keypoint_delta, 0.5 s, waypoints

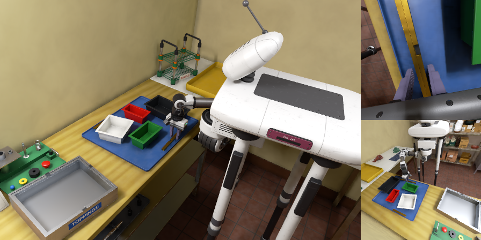R 83 1019 1271, -1 100 0, -88 -1 47, 28. Base. Camera 1039, 7 58 81, 99 -11 0

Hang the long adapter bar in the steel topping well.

R499503500477500513526501487 B500500500
